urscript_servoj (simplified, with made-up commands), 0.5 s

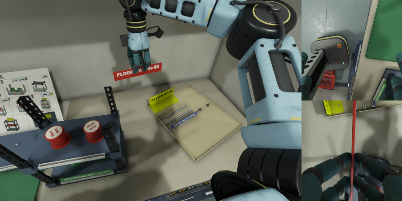R joints 123 40 -112 77 -66 96 41, 533 -248 1210, 0 0 -100, -99 13 0, 0, tips 19 -6 131, 19 8 131, -19 7 131, -19 -7 130. L joints 102 101 -90 123 -81 100 14, 331 404 1105, -2 -8 -100, 99 -17 0, 112, tips 19 67 131, 19 -66 131, -19 -66 131, -19 66 131. Torso joints 782. Base. Head -32 44. Camera 123 -43 1486, 61 -38 -70, -53 -85 0
right: servoj([2.1511, 0.7020, -1.9473, 1.3478, -1.1550, 1.6829, 0.7129])
right: rq_move(255)
right: set_thumb([0.019, -0.006, 0.131])
right: set_index([0.019, 0.008, 0.131])
right: set_middle([-0.019, 0.007, 0.131])
right: set_ring([-0.019, -0.007, 0.130])
left: servoj([1.7883, 1.7620, -1.5786, 2.1508, -1.4111, 1.7469, 0.2434])
left: rq_move(0)
left: set_thumb([0.019, 0.067, 0.131])
left: set_index([0.019, -0.066, 0.131])
left: set_middle([-0.019, -0.066, 0.131])
left: set_ring([-0.019, 0.066, 0.131])
set_torso([0.782])
set_base([0.000, 0.000, 0.0000])
set_head([-0.5569, 0.7703])

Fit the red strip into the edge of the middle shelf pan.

right: servoj([2.2041, 0.3586, -1.8399, 1.2687, -0.9976, 1.7194, 1.1104])
right: set_thumb([0.019, 0.007, 0.126])
right: set_index([0.019, -0.009, 0.122])
right: set_middle([-0.019, -0.010, 0.122])
right: set_ring([-0.019, 0.007, 0.123])
left: servoj([1.7870, 1.7640, -1.5805, 2.1516, -1.4118, 1.7436, 0.2420])
left: set_middle([-0.019, -0.067, 0.131])
set_torso([0.783])
set_base([0.000, 0.000, 0.0002])
